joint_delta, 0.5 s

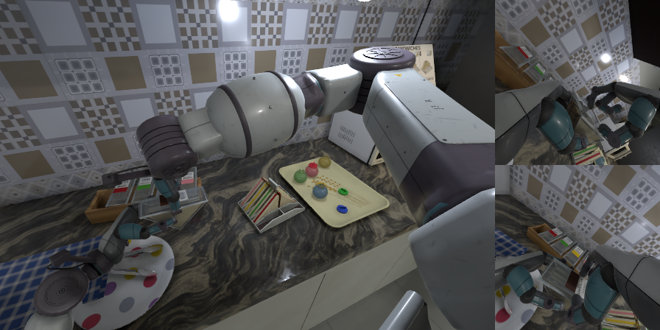R joints 125 46 -105 130 58 -84 97, 613 -106 205, 0 -1 -100, 99 -17 0, 26, tips 24 26 133, 25 90 134, 9 55 79. L joints 34 20 -24 113 84 -40 40, 617 -83 170, -21 -98 2, -98 21 -1, 51, tips 22 -22 153, 30 -94 154, 5 -94 154. Torso joints 500. Base. Head -34 35. Camera 176 -50 595, 68 -46 -57, -56 -83 0

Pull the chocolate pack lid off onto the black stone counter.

R518528521504529504475485t502521494i503481494m500500499 L520522487514443480546485t506461489i500525494m501514496 B500500500
